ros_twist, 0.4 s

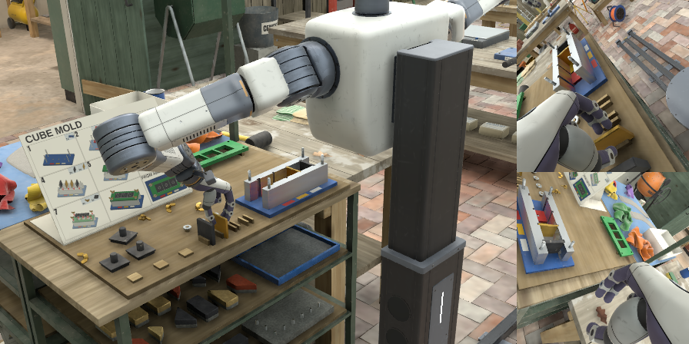R 396 -378 202, 0 0 -100, 74 67 0, 36, tips 15 22 124, 24 72 125, 6 73 125, -10 40 66, -21 39 60. L 367 197 63, 0 0 -100, -3 100 0, 24, tips 15 -28 124, 24 -66 126, 6 -67 125, -10 -40 66, -22 -39 60. Base. Camera -837 1092 861, 69 -59 -41, -67 -75 -4

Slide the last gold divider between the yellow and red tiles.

right_twist: {linear: {x: 0.000, y: 0.000, z: 0.000}, angular: {x: 0.00, y: 0.00, z: 0.00}}
right_gripper: {position: 0.036}
right_thumb: {thumb_x: 0.000, thumb_y: 0.000, thumb_z: 0.000}
right_index: {index_x: 0.000, index_y: 0.000, index_z: 0.000}
right_middle: {middle_x: 0.000, middle_y: 0.000, middle_z: 0.000}
right_ring: {ring_x: 0.000, ring_y: 0.000, ring_z: 0.000}
right_little: {little_x: 0.000, little_y: 0.000, little_z: 0.000}
left_twist: {linear: {x: -0.001, y: 0.001, z: -0.002}, angular: {x: 0.00, y: 0.00, z: 0.00}}
left_gripper: {position: 0.016}
left_thumb: {thumb_x: 0.000, thumb_y: -0.008, thumb_z: 0.000}
left_index: {index_x: 0.000, index_y: 0.015, index_z: -0.002}
left_middle: {middle_x: 0.000, middle_y: 0.013, middle_z: 0.000}
left_ring: {ring_x: 0.000, ring_y: 0.000, ring_z: 0.000}
left_little: {little_x: 0.000, little_y: 0.000, little_z: 0.000}
cmd_vel: {linear: {x: 0.000, y: 0.000}, angular: {z: 0.000}}
